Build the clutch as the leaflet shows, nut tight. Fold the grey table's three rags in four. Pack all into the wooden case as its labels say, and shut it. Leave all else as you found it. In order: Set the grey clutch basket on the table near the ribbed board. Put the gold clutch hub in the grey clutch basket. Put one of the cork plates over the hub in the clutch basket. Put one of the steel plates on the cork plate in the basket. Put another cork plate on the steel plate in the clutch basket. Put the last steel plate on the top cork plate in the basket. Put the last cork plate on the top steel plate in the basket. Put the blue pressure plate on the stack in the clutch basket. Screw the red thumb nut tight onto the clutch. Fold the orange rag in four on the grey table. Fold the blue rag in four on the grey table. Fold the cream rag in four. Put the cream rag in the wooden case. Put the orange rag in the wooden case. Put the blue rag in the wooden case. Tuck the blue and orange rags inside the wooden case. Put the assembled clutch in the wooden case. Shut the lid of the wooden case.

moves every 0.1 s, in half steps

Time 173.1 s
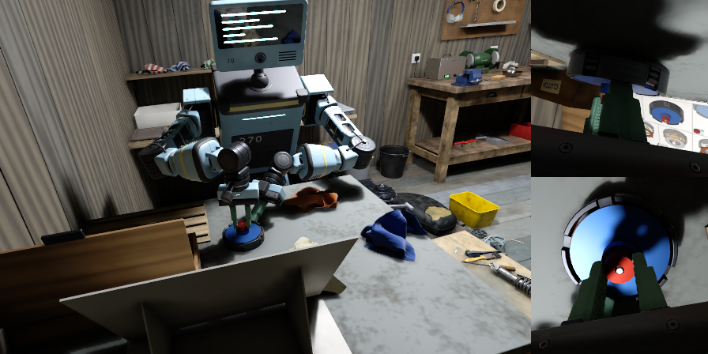C524 R473628446499600499400499502027e409585485 L482629455455555430584500446000e579603519

R501502498501582498500
R501502498501580498500
R501502498501580498500
R501502498501580498500
R501502498501580498500
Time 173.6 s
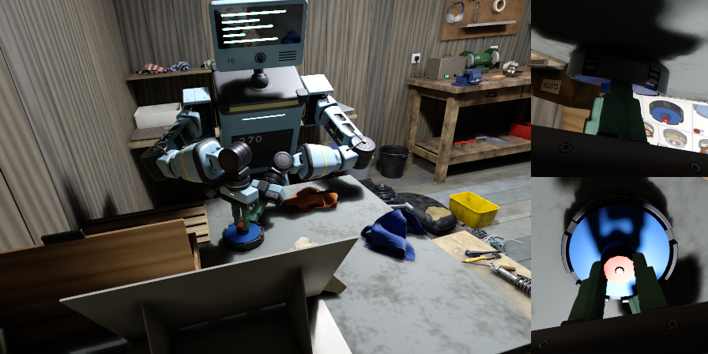C524 R473628446498600500434499575027e410587485 L482629455455555430584499446000e579603519

R501502498501580498500
R499502497501580498500
R499502497501580498500
R499502497501564498500
R499502497500532500500
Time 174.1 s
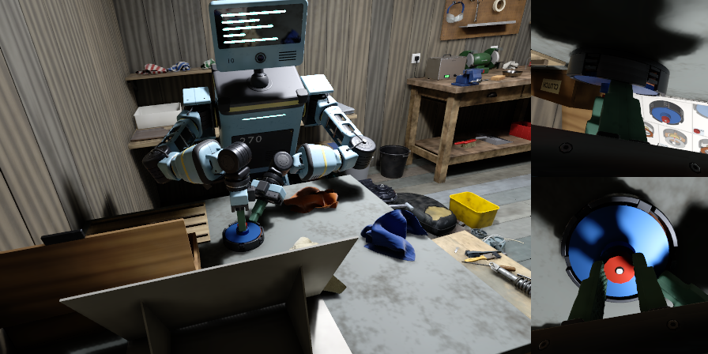C524 R473628446499600501493499600027e411589485 L482629455455555430584500446000e579603519

hold
hold
R499502497500500500515
hold
hold
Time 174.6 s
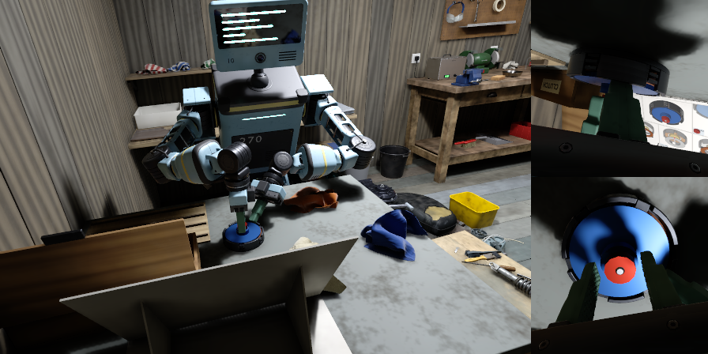C524 R473628446499600501494499600042e411589485 L482629455455555430584500446000e579603519

hold
hold
R501502498500478500500
R501500498500438500500
R501500498500410500500
R498502499500400500500
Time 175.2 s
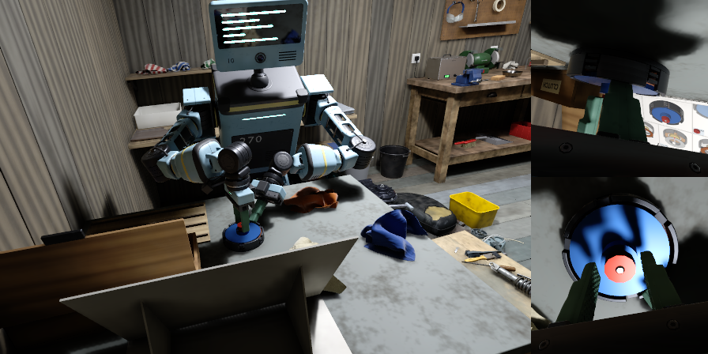C524 R473628446499600500449499586042e410588485 L482629455455555430584500446000e579603519

R498504499500398500500
R499500497500398500500
R501500498500400500500
R501502498500400500500
R501502498500400500500
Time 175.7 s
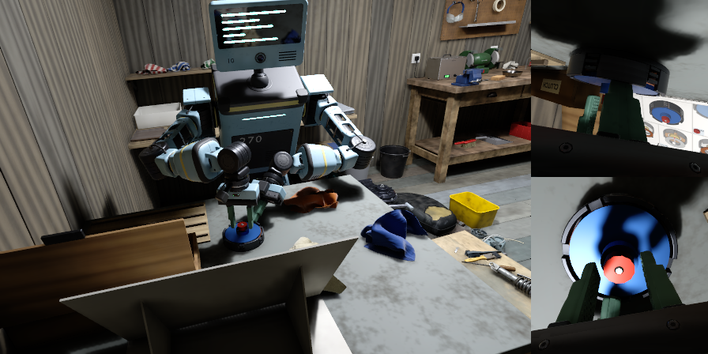C524 R473628446499600499400499509042e409586485 L482629455455555430584500446000e579603519

R501502498500400500500
R501500498498400499500
R501502498498398499500
R499502497500400500500
R499502497500400500500
